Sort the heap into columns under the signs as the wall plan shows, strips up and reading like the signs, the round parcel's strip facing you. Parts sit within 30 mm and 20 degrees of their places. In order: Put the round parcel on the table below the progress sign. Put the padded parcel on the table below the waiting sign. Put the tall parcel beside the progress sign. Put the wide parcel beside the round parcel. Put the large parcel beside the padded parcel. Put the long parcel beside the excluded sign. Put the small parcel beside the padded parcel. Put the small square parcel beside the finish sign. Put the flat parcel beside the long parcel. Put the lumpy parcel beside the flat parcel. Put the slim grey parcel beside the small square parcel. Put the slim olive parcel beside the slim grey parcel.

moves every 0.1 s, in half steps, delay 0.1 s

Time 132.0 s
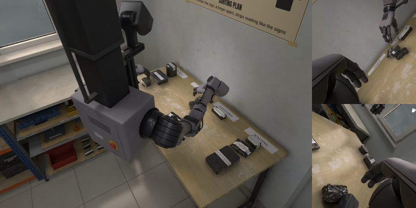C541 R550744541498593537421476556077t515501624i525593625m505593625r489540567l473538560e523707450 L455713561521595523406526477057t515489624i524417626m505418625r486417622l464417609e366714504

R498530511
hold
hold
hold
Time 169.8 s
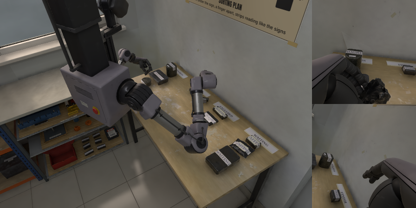C541 R548702527490590541525462589096t515488623i526606624m505606625r489540566l473538560e525711419 L465726608547571448435489425024t515475625i522436625m505437626r489460564l473463559e389726552

R495476515508510523500 L572480445446494488500
R495478515508510523500 L573482444446496490500
R497478514508510523500 L575482443445498493500
R495478515508512523500 L576482440443498494500
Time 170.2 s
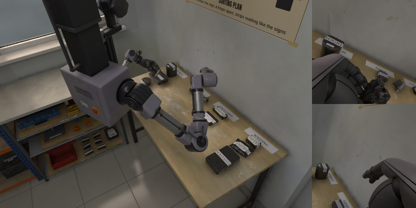C541 R546697530478585548538463585096t515488623i526606624m505606625r489540566l473538560e526712422 L481721595554542427435465432024t515475625i522436625m505437626r489460564l473463559e400725549

R495478515507512524500 L576482440445500496500
R494480513507510524500 L576482440446502498500
R494478513507508524500 L579480438443504501500
R497480514505508523500 L581480437445506503500
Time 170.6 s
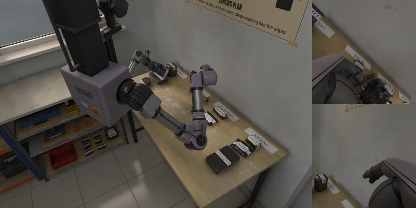C541 R545693534467578553551467580096t515488623i526606624m505606625r489540566l473538560e526713426 L497716582553508416434442453023t515475625i522436625m505437626r489460564l473463559e411723544

R497480514504510524500 L580482435447510506500
R496482512503508522500 L581480434446512509500
R495484511503506519500 L581480434447514511500
R497486509504506517500 L581480434450516511500
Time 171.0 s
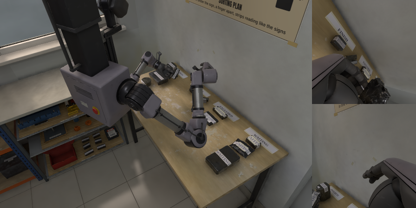C541 R544689536459571557560474576096t515488623i526606624m505606625r489540566l473538560e526714430 L514711569546477415435425485023t515475625i522436625m505437626r489460564l473463559e424717541

R497488507502504513500 L575480439454516514500
R497490507502504511500 L567482446461516514500
R499494506503502508500 L548488461473512510500
R498496504501502504500 L531492475484508508500
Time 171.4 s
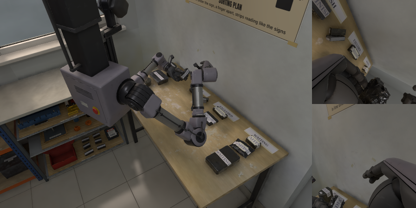C541 R543686538455566560564478573096t515488623i526606624m505606625r489540566l473538560e526714432 L528706557540456419442420515023t515475625i522436625m505437626r489460564l473463559e433708541

L514496488
L505498497498500501500
hold
hold
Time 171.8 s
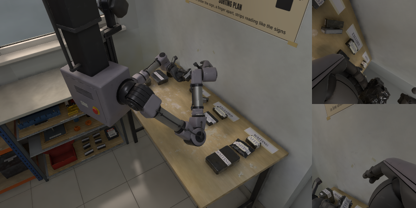C541 R543686538454566560565478573096t515488623i526606624m505606625r489540566l473538560e525714433 L530706556539454420443420518023t515475625i522436625m505437626r489460564l473463559e435706542

hold
hold
R500500500501500502500
hold
hold
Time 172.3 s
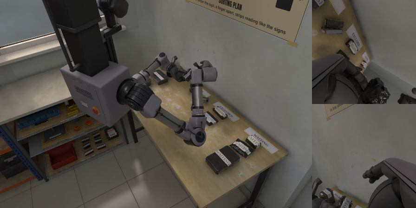C541 R543686538454565560565479573096t515488623i526606624m505606625r489540566l473538560e526714432 L530706556540454420443420518023t515475625i522436625m505437626r489460564l473463559e435706542

hold
hold
hold
hold
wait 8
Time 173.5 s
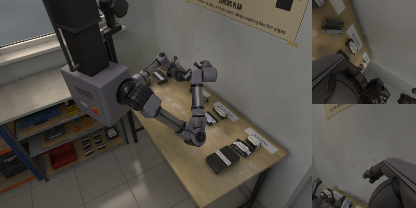C541 R543686538454565560565479573096t515488623i526606624m505606625r489540566l473538560e526714432 L530706556540454420443420518023t515475625i522436625m505437626r489460564l473463559e435706542

hold
hold
hold
L500500500504500495500
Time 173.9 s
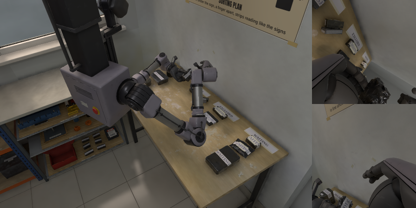C541 R543686538454565560565479573096t515488623i526606624m505606625r489540566l473538560e526714432 L530706556540454420443420518023t515475625i522436625m505437626r489460564l473463559e435706542

L501500502509500489500
R500502500499504506500 L501498502517498479500
R498506501497508514500 L502496503525496472500
R496512501496514527500 L501496502529494464500
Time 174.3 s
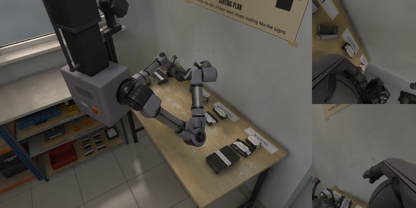C541 R543686538453564561568482571096t515488623i526606624m505606625r489540566l473538560e525715433 L530706556535459416433427508023t515475625i522436625m505437626r489460564l473463559e435706542

R494516502495520537500 L501496502533494459500
R491520501493526543500 L501496502535494458500
R491520501493528548500 L502496503536494460500
R489522502493530550500 L499496503535494458500
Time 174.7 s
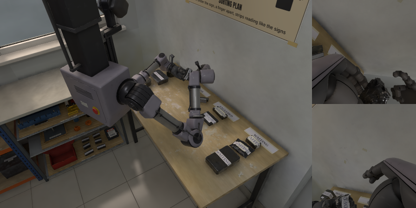C541 R541690539446551567581508559096t515488623i526606624m505606625r489540566l473538560e521719434 L530705556528472408414450489023t515475625i522436625m505437626r489460564l473463559e434707541

R489522502493530550500 L501496502536494457500
R489522502493530550500 L501496502535494458500
R489522502493530550500 L499494503536494457500
R488522501493528550500 L498494501535494458500
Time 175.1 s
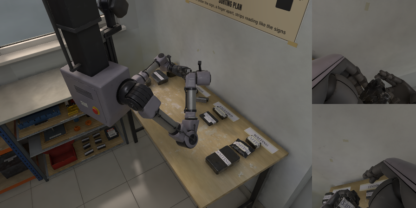C541 R539694539446535577582541539096t515488623i526606624m505606625r489540566l473538560e515724438 L530705557526489404404484476023t515475625i522436625m505437626r489460564l473463559e434708541

R487522502493528550500 L500494500535494458500
R488522501493528550500 L500496500532496462500
R488522501493530550500 L500496500528496467500
R487522502493530550500 L500496500521496477500
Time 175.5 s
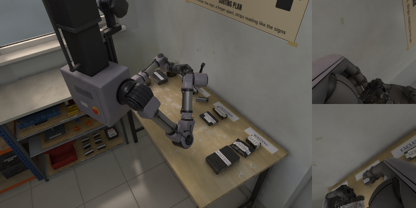C541 R536698540453520586567571520096t515488623i526606624m505606625r489540566l473538560e510727440 L530705557528505404405516473023t515475625i522436625m505437626r489460564l473463559e433708541

R485520503493528550500 L500498500512498485500
R487520502493528550500 L500500500506500491500
R486518504493528548500
R486518514493526543500
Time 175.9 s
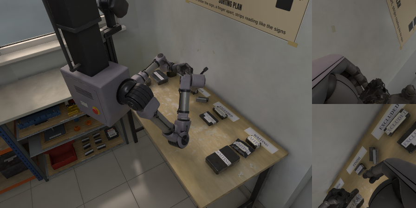C541 R534702541467510594540592504096t515488623i526606624m505606625r489540566l473538560e505730444 L530705557529508405407525473023t515475625i522436625m505437626r489460564l473463559e433708542

R483516528494520535500
R484512544497512521500
R485506550
R488502544
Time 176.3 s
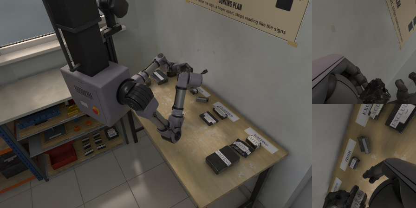C541 R531704549475508596523597498096t515488623i526606624m505606625r489540566l473538560e494732460 L530705557529508405407525473023t515475625i522436625m505437626r489460564l473463559e433708542

R492502532t500507501i500498500m500498500
R497502517t500511501i500495501m500494500
Rt500512501i499493501m500491500
Rt500511500i499491500m500490500
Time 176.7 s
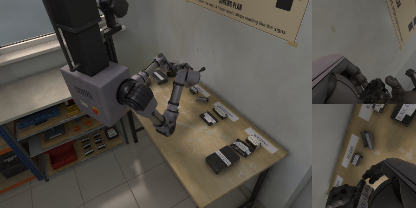C541 R529705553475508596524597498087t515498624i525601625m505600625r489540566l473538560e489732467 L530705557529508405407525473023t515475625i522436625m505437626r489460564l473463559e433708542

Rt500507500i499490500m500490500
Rt500506500i499490500m500489500
Ri500495500m500495500
Rt500504500i500499500m500499500
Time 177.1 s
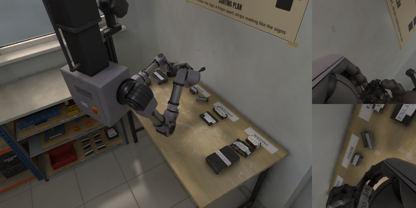C541 R530705553475508596524597498070t515505624i524589625m505589625r489540566l473538560e489732467 L530705557529508405407525473023t515475625i522436625m505437626r489460564l473463559e433708542

Rt500510500i500497500m500498500r500500499l500500499
Rt501515500i500494501m500495500r500500497l500500497
Rt501517499i499492500m500493499
Rm500494499r500500497l500500498
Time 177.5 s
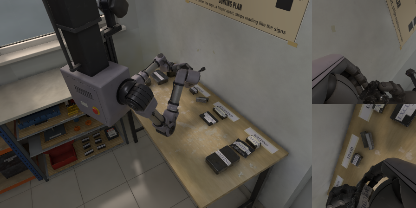C541 R530705553475508596524597498057t515514624i524586626m505586625r489540563l473538557e490732467 L530705557529508405407525473023t515475625i522436625m505437625r489460564l473463559e433708542

Rt501507500i500495500r500500497l500500498
Rm500496500l500500498
Rt500502500m500497500r500500497l500500498
Rt500502500r500501498l500501498
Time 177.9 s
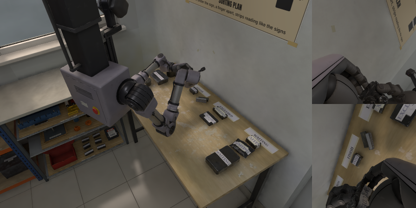C541 R530705553475508596524597498054t515515624i524584626m505584625r489540559l473538554e489732467 L530705557529508405407525473023t515474625i522436625m505437625r489460564l473463559e433708542

Rt500502500i500498500m500499501r500501500l500501500
Rt500502500r500501502l500500501
Rt500502500i500499500m500499500r500500503l500499502 Lt500499499i500500501m500499500r500500501
Rt501502500r500499503l500499502 Lt500505500i501492501m500492501
Rl500500502 Lt500512500i501484500m500483500r500500501l500500501
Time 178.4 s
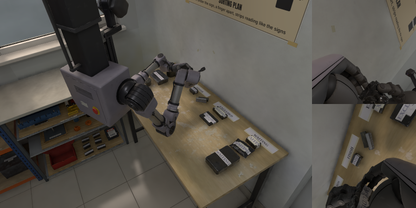C541 R530705553475508596524597498056t514514624i524584626m505584626r489541561l473538555e490732467 L530705557529508405407525473025t514475625i522435626m505436626r489460565l473463559e433708542

Rt501502500m500499500r500500502l500500502 Lt501514500i502483499m500483499
Rt500502500 Li501489499
hold
Rr500500501
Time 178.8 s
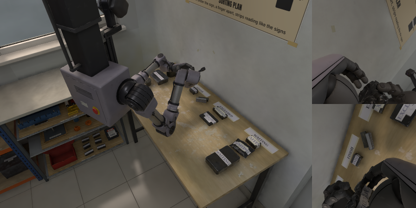C541 R530705553475508596524597498057t515513625i524585626m505585626r489541564l473538558e490732467 L530705557529508405407525473056t515489625i524418625m505418625r489460566l473463560e433708542

hold
Rl500500501 L497498509
L492496527
R501502497499498498500 L482496553
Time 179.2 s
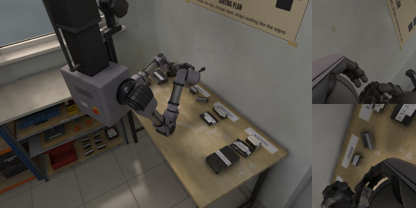C541 R530705553475508596524597498058t515513625i524585626m505585626r489541564l473538558e490732467 L529704559529508405407525473058t515490625i524417625m505417625r489460566l473463560e433707544

R502504496500494493500 L474494577503498501500
R503508491499486484500 L452494580514496503500
R506514484501476476500 L422498563530492509500
R511518476500470467500 L398504548544488512500
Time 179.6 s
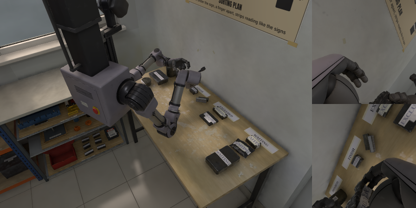C541 R530706551466511593534594501058t515513625i524585626m505585626r489541565l473538559e493732462 L519703574532519407407525473058t515490625i524417625m505417625r489460566l473463560e426707553

R512522471499466462500 L386506542549488513500
R513522472500462460500 L381504545552488514500
R512522475500460460500 L381504548552488514500
R511520473501460458500 L384506546552488514500
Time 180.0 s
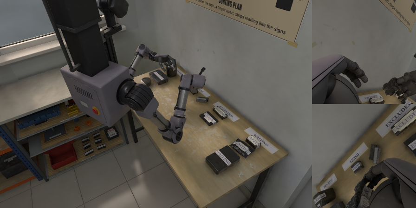C541 R532711545448524582558581513058t515513625i524585626m505585626r489541565l473538559e501731451 L495706584537554424407526473058t515490625i524417625m505417625r489460566l473463560e412717553

R511520473501460458500 L383506544555488514500
R511522473500460460500 L384506543552488514500
R511522473500460460500 L383508544552488514500
R510520475501460461500 L383510544553488515500
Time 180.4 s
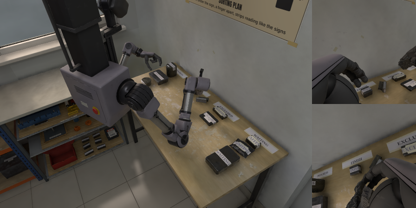C541 R534717539436541565572561533058t515513625i524585626m505585626r489541565l473538559e507729442 L470708594536581454407527474058t515490625i524417625m505417625r489460566l473463560e394723556

R508522473501460461500 L384510543553488515500
R508522473501458461500 L384510543553488515500
R508522473501458461500 L386510542552488514500
R510520475502458460500 L389512542551488512500
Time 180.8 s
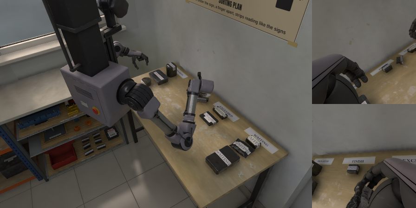C541 R536722532433559545573540556058t515513625i524585626m505585626r489541565l473538559e511726436 L446711605529595492407526476058t515490625i524417625m505417625r489460566l473463560e368723558

R507522474502458460500 L398512538547488512500
R505522475502458463500 L421510528535490510500
R507522474502458463500 L446506519526494507500
R508522473502456463500 L467504512515496505500
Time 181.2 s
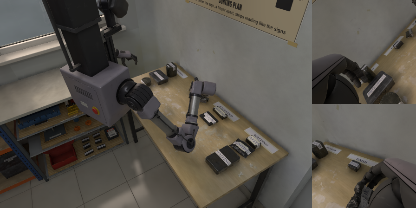C541 R537727526441576527561519577058t515513625i524585626m505585626r489541565l473538559e513724431 L428712612522596520406526476058t515490625i524417625m505417625r489460566l473463560e340715556

R507522471502456463500
R506522472502458463500
R506522472502458463500 L501500502500500500500
R503522472503456465500
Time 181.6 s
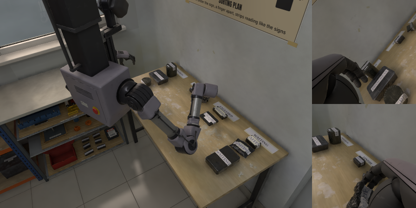C541 R540733519458590512536504593058t515513625i524585626m505585626r489541565l473538559e515722426 L426713613521595523406526476058t515490625i524417625m505417625r489460566l473463560e337714556

R503524472503454465500
R505524471503454465500
R505524471504456466500
R503524469504456466500
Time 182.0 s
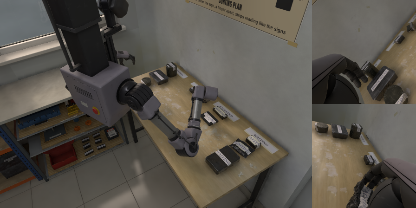C541 R541738513480598504504497600058t515513625i524585626m505585626r489541565l473538559e515720420 L426713613520595523406526476058t515490625i524417625m505417625r489460566l473463560e337714556

R503526469504454466500
R503526469502454467500
R503526469504454466500
R503530469503458469500
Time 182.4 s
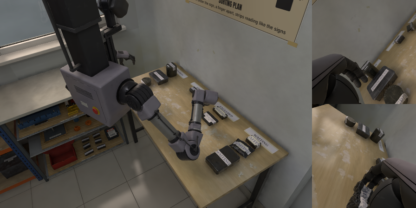C541 R543743507503600505470497595058t515513625i524585626m505585626r489541565l473538559e515717412 L426713613520595523406526476058t515490625i524417625m505417625r489460566l473463560e337714556

R504540473502464474500
R502544482503476483500
R500542493
R501532497
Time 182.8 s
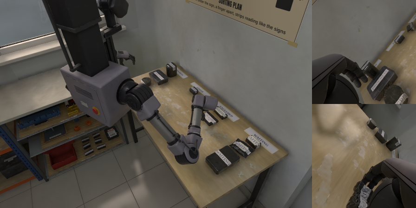C541 R544752503515598509453500588058t515513625i524585626m505585626r489541565l473538559e513717408 L426713613520595523406526476058t515490625i524417625m505417625r489460566l473463560e337714556

hold
hold
R500500500
hold
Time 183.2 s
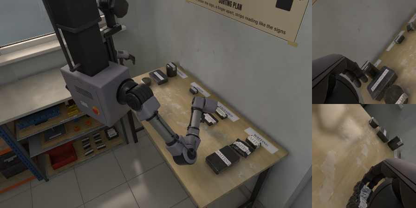C541 R544754503515598508453500589057t515513625i524585626m505585626r489541565l473538559e511719409 L426713613520595523406526476058t515490625i524417625m505417625r489460566l473463560e337714556

hold
R501496502499498498500
R501494502
R501508502
R500528500498500501500
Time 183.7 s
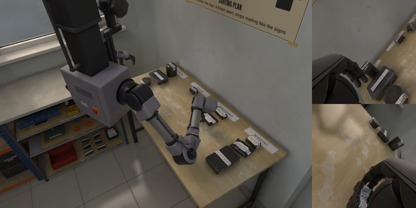C541 R544753503516598508453500588057t515513625i524585626m505585626r489541565l473538559e511719410 L426713613520595523406526476058t515490625i524417625m505417625r489460566l473463560e337714556

R499540498
R498538501
R500532500
R500524500
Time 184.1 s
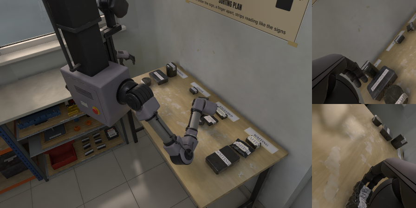C541 R544761503515599508453501588057t515513625i524585626m505585626r489541565l473538559e507723412 L426713613520595523406526476058t515490625i524417625m505417625r489460566l473463560e337714556

R500516500
hold
hold
hold
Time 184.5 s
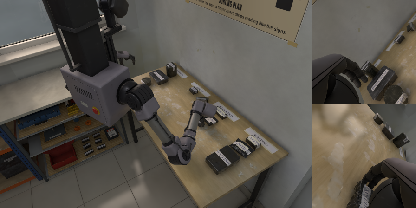C541 R544764503515599508453501588058t515513625i524585626m505585626r489541565l473538559e505724413 L426713613520595523406526476058t515490625i524417625m505417625r489460566l473463560e337714556

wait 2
Rt500502500i500499500m500499500
Rt500495501i500504500m500504500r500500501
Rt500486500i501512500m500512500l500500501
Rt500483500i501514500m500514500
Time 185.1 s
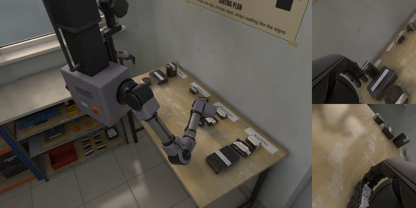C541 R544764503515599508453501588065t515508625i524588626m505588626r489541565l473538559e505724413 L426713613520595523406526476058t515490625i524417625m505417625r489460566l473463560e337714556

Rt500485499i501511500m500511500
Rt500493499
R499494498
R497480499i500499500
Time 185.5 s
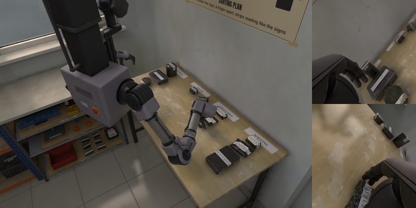C541 R544764503515599508453501588094t515492624i526601626m505601626r489541565l473538560e506724413 L426713613520595523406526476058t515490625i524417625m505417625r489460566l473463560e337714556

R497462499502498499500t500499500i500501500m500501500
R495442503503496498500
R496436512507492493500
R502458535518482483500
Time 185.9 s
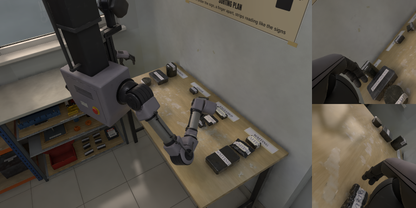C541 R543754503517598510451500587096t515492624i526602625m505602626r489541565l473538560e511720410 L426713613520595523406526476058t515490625i524417625m505417625r489460566l473463560e337714556

R506486556530472476500
R508498567535468472500
R509500568533466471500
R512500566533468471500
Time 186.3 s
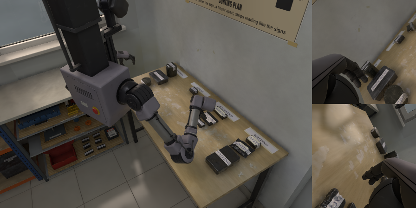C541 R545751516529590533434493575096t515492624i526602625m505602626r489541565l473538560e507725417 L426713613520595523406526476058t515490625i524417625m505417625r489460566l473463560e337714556

R514498568533468471500
R512498566533468471500
R512500566533466471500
R514502565533466471500
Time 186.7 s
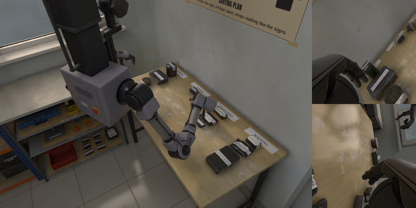C541 R547750531535572561417493555096t515492624i526602625m505602626r489541565l473538560e506728427 L426713613520595523406526476058t515490625i524417625m505417625r489460566l473463560e337714556

R515504567532470472500
R516516561522478478500
R515528555514486486500 L500500500
R513530542
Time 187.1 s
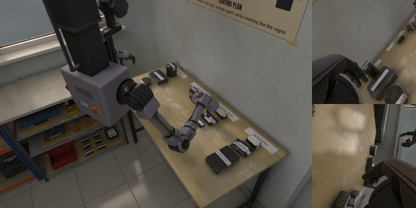C541 R550751545531552579407499537096t515492624i526602625m505602626r489541565l473538560e506729441 L426713613520595523406526476058t515490625i524417625m505417625r489460566l473463560e337714556

R509524525502498499500
R505512511
hold
hold
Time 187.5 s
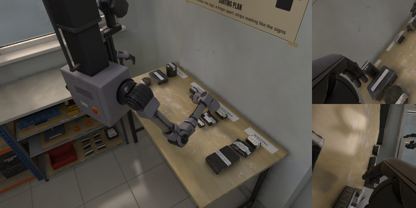C541 R552755550531550581407500535096t515492624i526602625m505602626r489541565l473538560e506729446 L426713613520595523406526476058t515490625i524417625m505417625r489460566l473463560e337714556

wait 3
R501502497
hold
R502500499
hold
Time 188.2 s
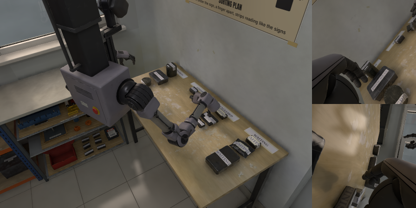C541 R552755550531550581407500536096t515492624i526602625m505602626r489541565l473538560e506729445 L426713613520595523406526476058t515490625i524417625m505417625r489460566l473463560e337714556

hold
R502506506
R503512512497500499500
R506518520
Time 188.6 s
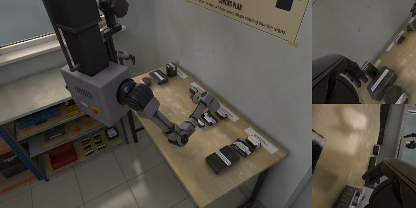C541 R552756550531550581407500536096t515492624i526602625m505602626r489541565l473538560e506729447 L426713613520595523406526476058t515490625i524417625m505417625r489460566l473463560e337714556

R508522523497500502500
R509524525495500503500
R509524525
R507520522496500501500
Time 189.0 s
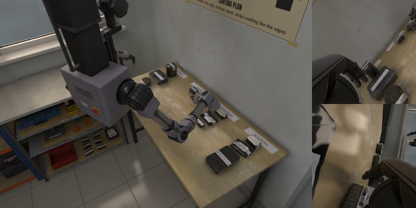C541 R554761555530553579406500535096t515492624i526602625m505602626r489541565l473538560e506728455 L426713613520595523406526476058t515490625i524417625m505417625r489460566l473463560e337714556

R505516516
R504508509
hold
hold
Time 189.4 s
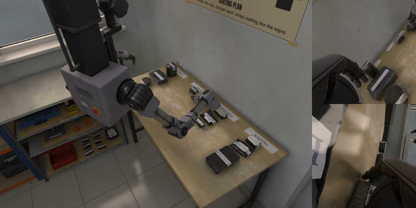C541 R555764558530554579406500535096t515492624i526602625m505602626r489541565l473538560e507727458 L426713613520595523406526476058t515490625i524417625m505417625r489460566l473463560e337714556

Rt500502500i500499500m500500499
Rt500505500i500496500m500496499
Rt500508500i499493500m500493500
Rt500510500i499491500m500490500
Rt500510500i499490500m500489500
